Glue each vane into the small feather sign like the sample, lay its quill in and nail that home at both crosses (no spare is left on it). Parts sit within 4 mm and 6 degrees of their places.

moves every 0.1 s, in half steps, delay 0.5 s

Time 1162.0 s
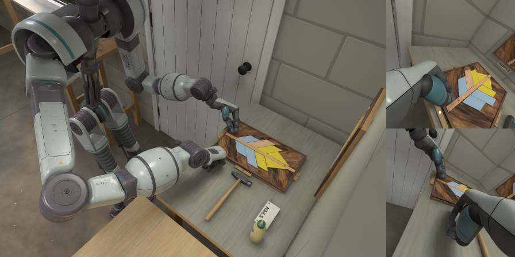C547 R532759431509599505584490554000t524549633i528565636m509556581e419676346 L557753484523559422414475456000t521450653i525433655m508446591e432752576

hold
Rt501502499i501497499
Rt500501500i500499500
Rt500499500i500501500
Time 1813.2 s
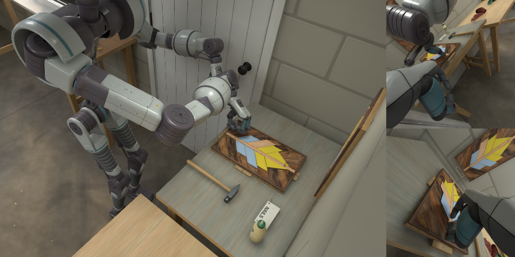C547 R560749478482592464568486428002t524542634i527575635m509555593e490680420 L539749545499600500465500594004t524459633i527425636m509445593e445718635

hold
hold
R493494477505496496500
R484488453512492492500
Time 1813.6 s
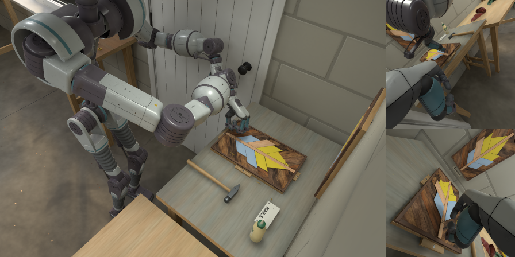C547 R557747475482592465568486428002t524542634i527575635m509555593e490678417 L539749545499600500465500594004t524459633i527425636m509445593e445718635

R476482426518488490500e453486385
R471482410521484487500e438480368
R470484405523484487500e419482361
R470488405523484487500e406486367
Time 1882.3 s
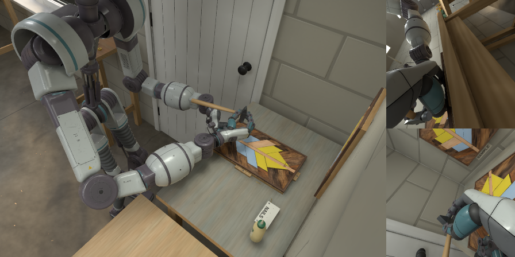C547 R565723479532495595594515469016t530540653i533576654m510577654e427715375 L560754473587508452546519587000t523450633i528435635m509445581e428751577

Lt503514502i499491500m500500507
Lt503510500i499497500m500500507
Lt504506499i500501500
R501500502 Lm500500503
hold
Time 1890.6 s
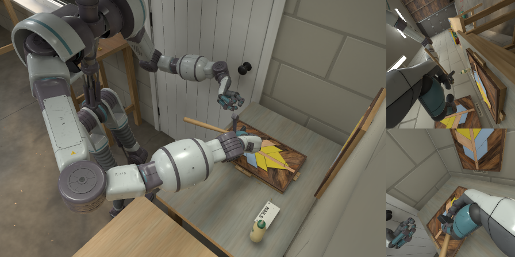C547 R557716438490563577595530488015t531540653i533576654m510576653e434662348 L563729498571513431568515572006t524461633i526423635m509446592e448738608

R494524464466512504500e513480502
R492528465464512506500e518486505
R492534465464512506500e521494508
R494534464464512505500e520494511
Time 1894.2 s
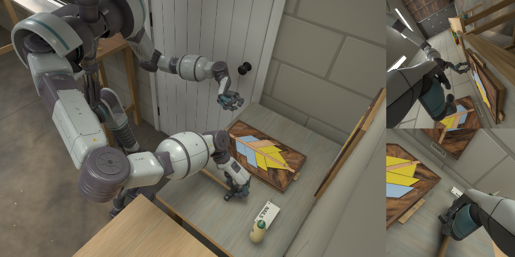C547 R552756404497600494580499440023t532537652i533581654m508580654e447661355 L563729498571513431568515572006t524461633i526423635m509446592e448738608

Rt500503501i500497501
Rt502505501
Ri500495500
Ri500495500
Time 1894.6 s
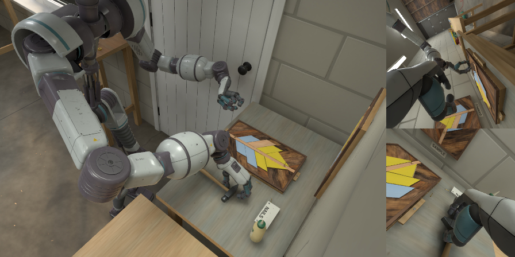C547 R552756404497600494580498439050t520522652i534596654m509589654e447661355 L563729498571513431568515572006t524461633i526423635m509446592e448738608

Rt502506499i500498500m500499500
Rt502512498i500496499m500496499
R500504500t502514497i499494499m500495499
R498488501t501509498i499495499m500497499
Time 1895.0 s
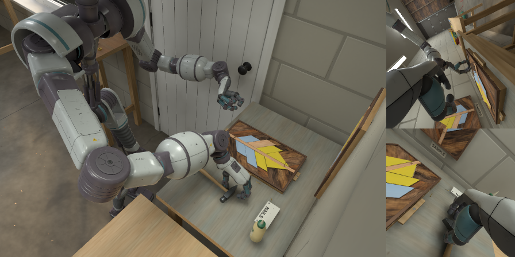C547 R551756404497600494580498440047t520523654i534594655m509589654e447661355 L563729498571513431568515572006t524461633i526423635m509446592e448738608

R498472501t500492501i500500501m501504501
R503458503t499488502i501502501e501474496
R507458508499498498500m500504501e503474497
R510462514499496496500t500497501
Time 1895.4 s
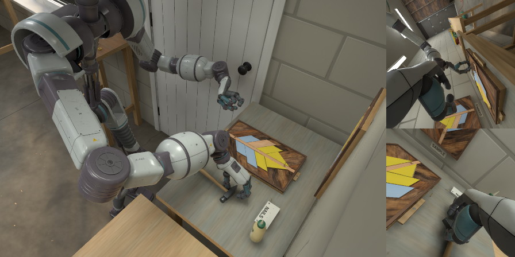C547 R552756403497600494580498439033t522534652i534590654m509585653e447661355 L563729498571513431568515572006t524461633i526423635m509446592e448738608

R508474514499496496500
R505484509t500501500
hold
R500500500
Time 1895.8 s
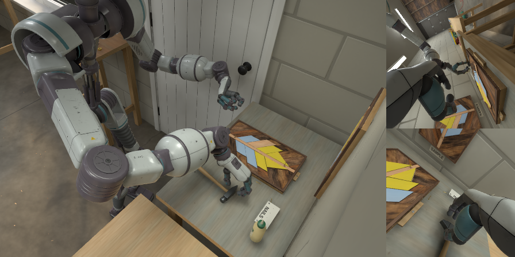C547 R552749404498600493580497440043t521526653i534589655m509589654e447656354 L563729498571513431568515572006t524461633i526423635m509446592e448738607

hold
R500502500
R496516495499508502500
R490530488497518503500
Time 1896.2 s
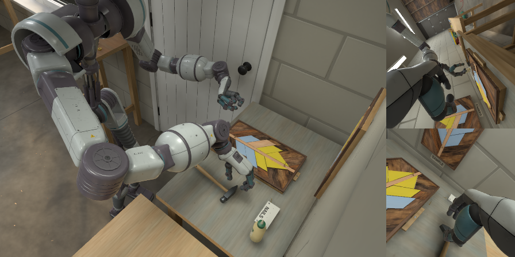C547 R553745406500600493581496441042t521526653i534589655m509589654e448655354 L563729498571513431568515572006t524461633i526423635m509446592e448738608

R488536487497520503500
R490532488497516503500e512514511
R495526491497510503500
R497520497498504501500
R498520499
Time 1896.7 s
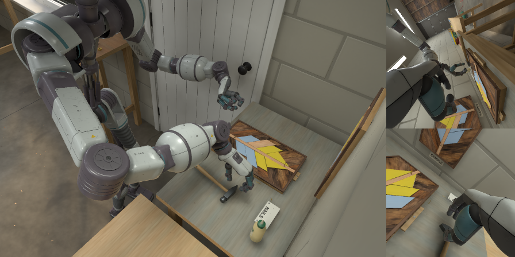C547 R552748405498600492577496436042t521526653i534589655m509589654e449657355 L563729498571513431568515572006t524461633i526423635m509446592e448738608

R500518500
R500512500
hold
hold
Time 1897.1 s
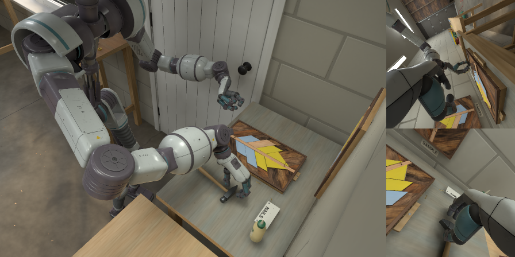C547 R551754403496599491572496430042t521526653i534589655m509589654e450660357 L563729498571513431568515572006t524461633i526423635m509446592e448738608

Rt500504500i500496500m500497500
Rt500507500i500492500m500494500
Rt500510500i500490500m500491500
Rt501512500i500489500m500490500
Rt501512500i500492500m500489500
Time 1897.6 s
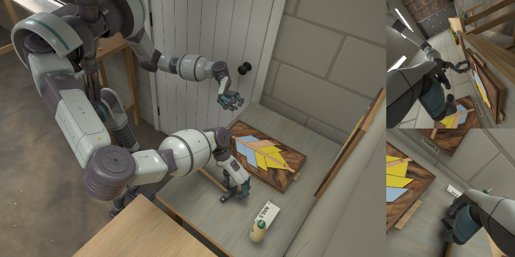C547 R551756403496600491572496431042t521527653i534589655m509589654e450662357 L563729498571513431568515572006t524461633i526423635m509446592e448738608

Rt501511500i500494500m500495500
Rt500501500m500499500
Rt502514495i499493497m500494496
Rt503526490i497487495m499487494
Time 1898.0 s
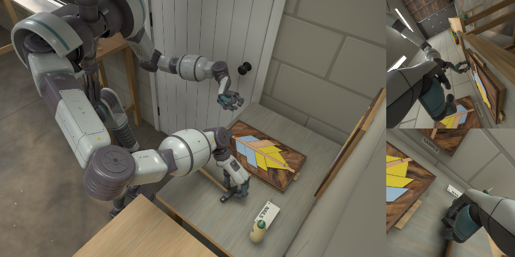C547 R551756403496600491572496431024t521535654i534578655m509580654e450662357 L563729498571513431568515572006t524461633i526423635m509446592e448738608

Rt504532487i497485494m499485493
Rt504534486i497484494m499484493
Rt505535485i497483493m499483492
hold
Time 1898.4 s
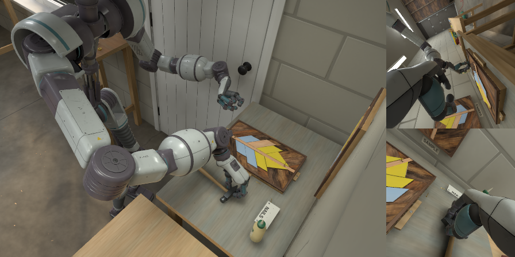C547 R551756403496600491572496431016t521539654i534573655m509577655e450662357 L563729498571513431568515572006t524461633i526423635m509446592e448738608

hold
R500478500
R501456504502500499500t504534486e500474492
R504442513510496499500
R504442526520490498500
R504438534530486495500t504533486i497485494m499485493
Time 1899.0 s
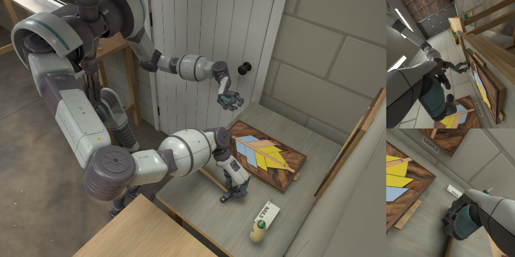C547 R551756403496600491572496431013t521541653i534573654m509576654e450662357 L563729498571513431568515572006t524461633i526423635m509446592e448738608

R505436538534484496500e463476475
R506438540534482496500e468476478
R508438541534482496500e469482480
R508444541536484495500e472490483
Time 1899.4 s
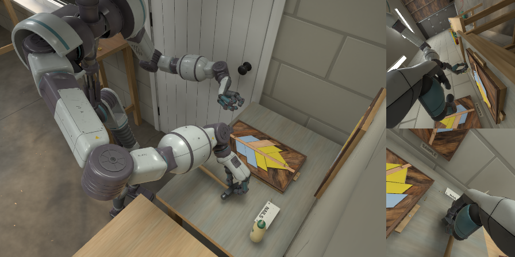C547 R551748405497600495573499432013t521540653i534573654m509576654e447657354 L563729498571513431568515572006t524461633i526423635m509446592e448738608

R511448543536484495500
R508458541536482495500
R508466541536482495500
R508470541536484495500
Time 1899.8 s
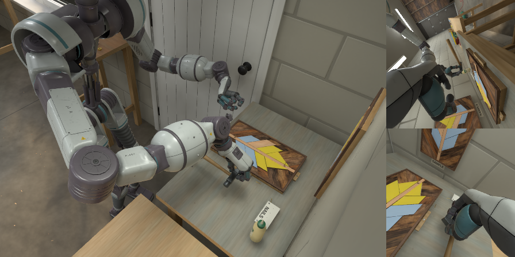C547 R552734414500598518581510443014t521540653i533572654m509576653e440653349 L563729498571513431568515572006t524461633i526423635m509446592e448738608

R510470541536484495500
R510474541536484495500
R511476543536484495500e499520504
R509482543536484495500
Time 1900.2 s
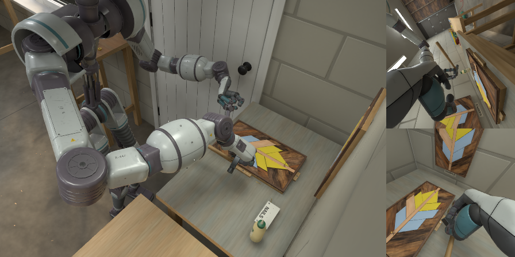C547 R554725425499591542588520458014t521540653i533572654m509576653e436653347 L563729498571513431568515572006t524461633i526423635m509446592e448738608

R511488543536484495500t506535486m498483493
R510494541534484496500
R511494543534484496500
R511496545536484495500
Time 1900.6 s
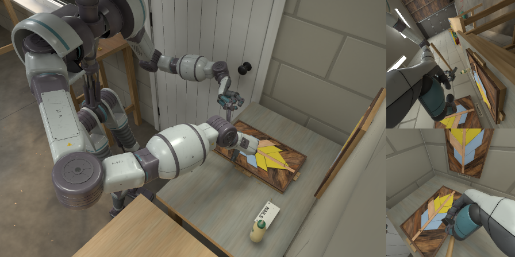C547 R555718435496578563593526475014t520540653i533572654m509576654e435657347 L563729498571513431568515572006t524461633i526423635m509446592e448738608

R509500545536484495500
R509502545534484496500
R511504545534484494500
R509510545534484496500t509534486i498488496
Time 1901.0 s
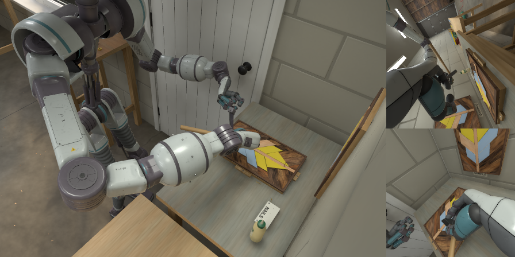C547 R557715444489560579596527493013t519540653i533571654m508577654e436668350 L563729498571513431568515572006t524461633i526423635m509446592e448738608

R510512547534484496500e525578562
R512510547534484496500e530570566
R510512547532484497500e531564570
R508510539527488498500t509532487i499489496
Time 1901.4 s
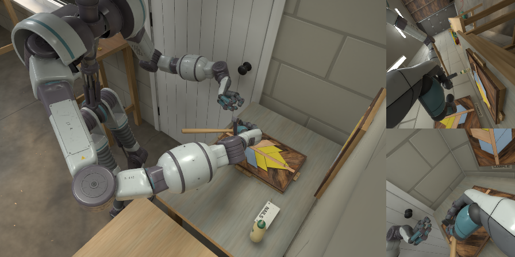C547 R559714455480539590597522512013t518540653i533570653m508578654e439686360 L563729498571513431568515572006t524461633i526423635m509446592e448738608

R506506527518490499500
R502502512510494499500t509531488i498490496m499482492
R499502504
Ri498490496
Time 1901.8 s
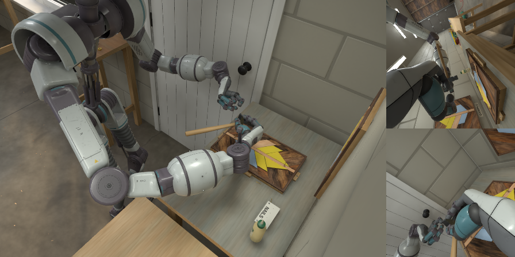C547 R560715465469517594595514529013t518540653i533570654m508578654e444702374 L563729498571513431568515572006t524461633i526423635m509446592e448738608

hold
R500494500
R501468498499502504500
R501442498
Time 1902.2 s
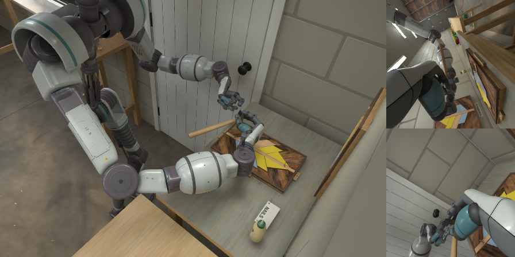C547 R561716470463506593593508536013t518540653i533570654m508578655e447707380 L563729498571513431568515572006t524461633i526423635m509446592e448738608

R501434498501500504500e506470477
R499446498e507474481
R501468498501500504500t509531488
R502506499
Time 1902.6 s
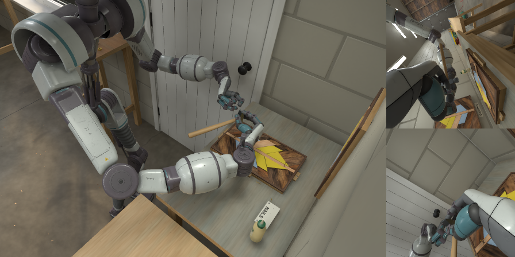C547 R561715470464506593593509536013t519540653i533570654m508578655e447706379 L563729498571513431568515572006t524461633i526423635m509446592e448738608

R498622509e495550541
R496736516e497590587
R492712517e501578581
R497588511e503530537
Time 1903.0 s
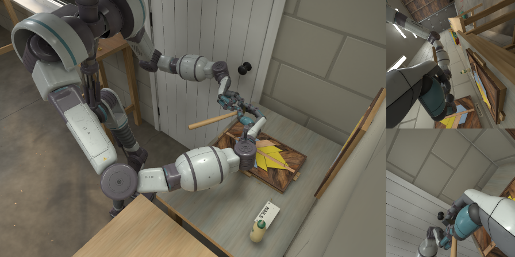C547 R561703469464505593593510535013t519541653i533570654m508578655e448701376 L563729498571513431568515572006t524461633i526423635m509446592e448738608

R499464498t498533486i497485494m499484493e498480478
R499376490e494452437
R504354486t500534486m500483492e498444438
R502416491t505535486m500479491
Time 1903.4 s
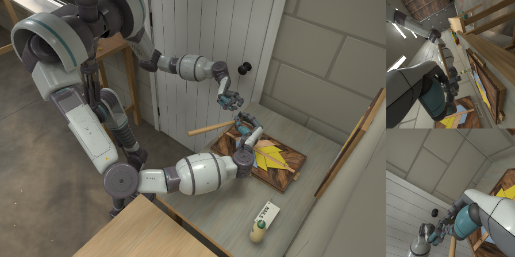C547 R561734471464503593593511536014t523540653i534571654m508577655e447714389 L563730498571514431567515572006t524461633i526423635m509446592e448738608

Rt507535485m499479490
R501498502
Rt508534486
R502480499498500507500t508535485
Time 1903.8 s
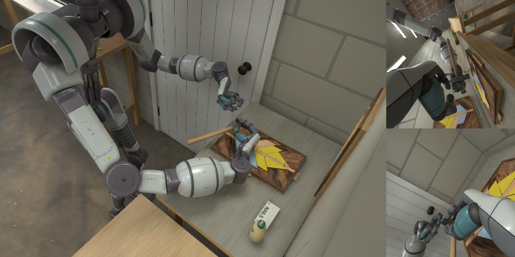C547 R562720470464504593593510535014t521540653i534570654m508580655e447707381 L563729498571513431568515572006t524461633i526423635m509446592e448738607

R503456497494498514500
R505438496490498515500
R505448496490500515500t509535485m499478490
R504470499495500512500e508466479
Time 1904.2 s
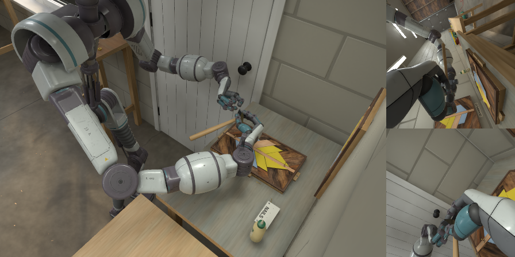C547 R561715470464504593593511535014t522541653i534570654m509579655e447706380 L563729498571513431568515572006t524461633i526423635m509446592e448738608

R502490499e505484490
R500588506t509535485i497486494e497536526
R496716514e495590575
R493738519e496596585
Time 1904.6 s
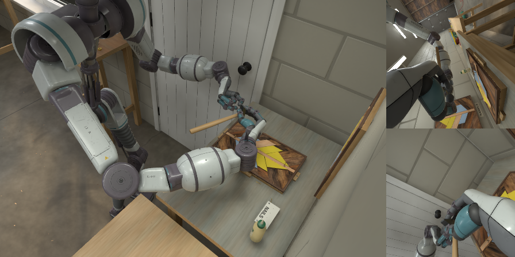C547 R562706469463506593591520535014t522541653i534571654m509579655e449698375 L563729498571513431568515572006t524461633i526423635m509446592e448738607

R495624512t506535485i496484494m498482491
R501462498t496536485i496485494m498484492
R498330486e494426425
R504266480e502398410
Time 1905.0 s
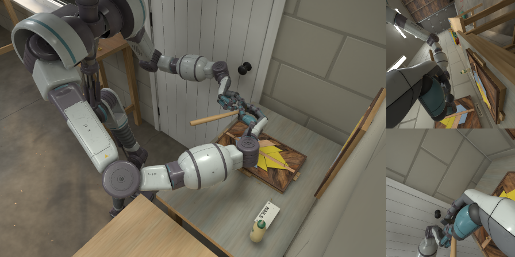C547 R562717470463506593591524535013t526540653i534572654m509577654e450704381 L563729498571513431568515572006t524461633i526423635m509446592e448738608

R500344487t503535485m499480491e505424448
R493528504t506534486e497510505
R498684515501500502500e495582560
R499740517t506534486e499600588
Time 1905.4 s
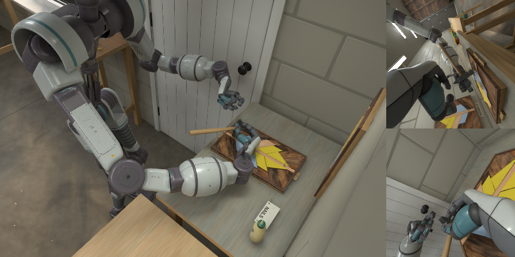C547 R562731472463504593590524535014t527540653i533572654m508576654e449705380 L563730498571514431567516572006t524461633i526423635m509446592e448738608

R495660512e500562563
R500506500t500536485i498484494m500482492e501500504
R497376490e494446439
R503272482e500404408
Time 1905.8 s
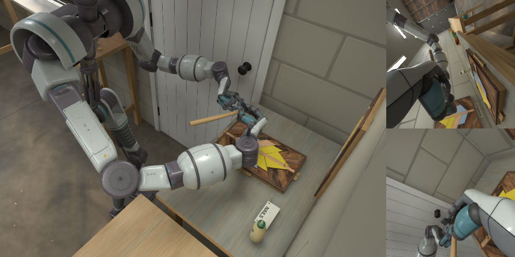C547 R562714470463506593591524535014t525541653i533572654m508578654e449703379 L562729498571513431568515572006t524461633i526423635m509446592e448738608

R504302484t504536485i497486494m498481491e507410433
R496448495t508535485m498478490e501472483
R497634509e495560539
R501736516t508536485e498600586
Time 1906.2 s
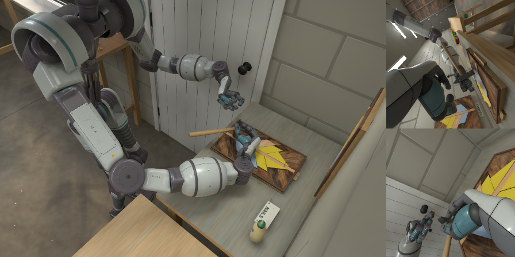C547 R562736472463505593591524535015t529539653i534572654m509576654e449707382 L563729498571513431568515572006t524461633i526423635m509446592e448738608

R496702516e501582579
R497578509t508536485i497485494e500530534
R495454497t493537485m497484493e496476472
R495362489e492442431
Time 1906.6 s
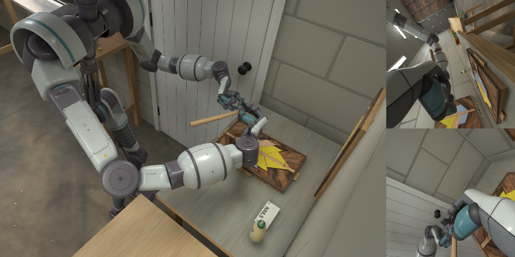C547 R562710469463507593591524535014t524540653i534571654m510578654e450700377 L562730498571513431568515572006t524461633i526423635m509446592e448738607

R502350485e498436438
R502418491t501535485m499482492e502460472
Re501496496
Rt504535485
